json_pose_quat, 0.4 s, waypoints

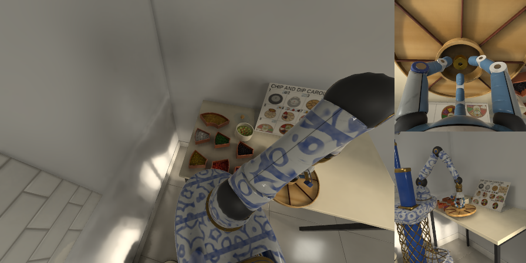R 122 -372 73, -1 0 -100, 84 54 0, 37, tips 0 -26 146, 24 13 147, -23 13 146. Base. Camera 9 131 775, 55 -16 -82, -27 -96 0
{"arm": {"position": [0.122, -0.372, 0.073], "rotation": [0.003, -0.479, -0.878, 0.000], "gripper": 0.037, "thumb": [0.000, -0.026, 0.146], "index": [0.024, 0.013, 0.147], "middle": [-0.023, 0.013, 0.146]}, "base": [0.000, 0.000, 0.000]}

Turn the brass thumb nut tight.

{"arm": {"position": [0.122, -0.372, 0.064], "rotation": [0.005, -0.174, -0.985, -0.001], "gripper": 0.036, "middle": [-0.022, 0.012, 0.146]}}
